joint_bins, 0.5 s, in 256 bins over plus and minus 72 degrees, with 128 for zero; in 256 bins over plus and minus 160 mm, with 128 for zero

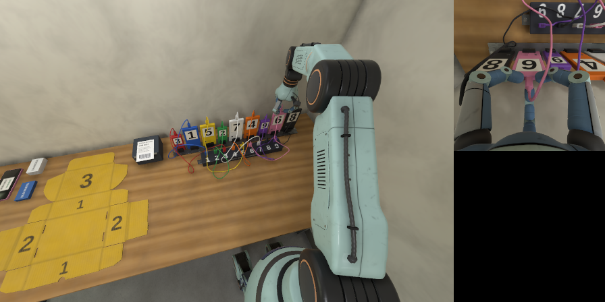R joints 19 47 59 3 67 -80, 596 -210 943, 0 1 -100, 50 86 0, 22, tips 0 -19 132, 16 9 133, -16 10 133. Torso joints 270. Base. Camera 43 192 1509, 56 -14 -82, -24 -97 0

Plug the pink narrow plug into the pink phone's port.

128 120 127 128 137 128 38 128 128 128 128 128 128 128 128 128 128 128 128 128
